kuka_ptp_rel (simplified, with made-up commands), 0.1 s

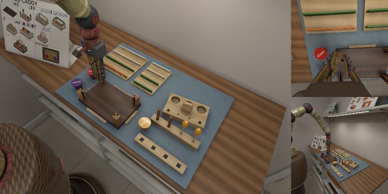R joints -33 17 33 95 0 34 9, 482 290 88, 0 0 -100, 41 -91 0, 23. Torso joints 312. Base. Camera 358 -326 695, 32 52 -79, 87 -49 3

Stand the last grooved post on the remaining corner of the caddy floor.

PTP_REL {A1 0.05, A2 0.25, A3 0.12, A4 -0.11, A5 0.01, A6 -0.27, A7 -0.06}
GRIP(12.0)
